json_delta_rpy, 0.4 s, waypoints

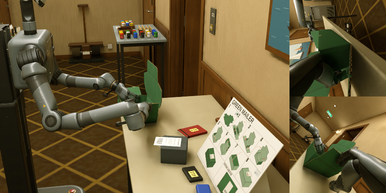R 569 -234 898, 29 62 -73, 19 71 68, 56, tips 17 11 123, 27 83 125, 6 83 124, -16 83 121. L 572 116 844, 86 10 -51, -12 99 0, 0, tips 16 -39 123, 24 -52 124, 6 -53 124, -13 -53 121. Base. Camera 376 -1782 1605, 12 93 -36, 99 -14 -2

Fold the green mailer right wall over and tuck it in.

{"right": {"position": {"x": -0.9, "y": 64.2, "z": 13.4}, "rotation": {"roll": 0.5, "pitch": 0.0, "yaw": 0.4}, "thumb": {"thumb_x": 0.1, "thumb_y": 0.1, "thumb_z": 0.0}, "index": {"index_x": 0.2, "index_y": -0.3, "index_z": -0.8}, "middle": {"middle_x": 0.0, "middle_y": -0.1, "middle_z": 0.0}, "ring": {"ring_x": -0.3, "ring_y": -0.2, "ring_z": 0.0}}, "left": {"position": {"x": 3.7, "y": 2.7, "z": -15.9}, "rotation": {"roll": 0.8, "pitch": -1.8, "yaw": -0.1}, "thumb": {"thumb_x": 4.8, "thumb_y": -30.4, "thumb_z": -15.6}, "index": {"index_x": -1.0, "index_y": 18.9, "index_z": -9.7}, "middle": {"middle_x": 0.0, "middle_y": 8.1, "middle_z": -4.5}, "ring": {"ring_x": -0.2, "ring_y": 3.2, "ring_z": -1.4}}, "base": {"forward": 0.2, "left": 0.0, "turn_left": 0.0}}
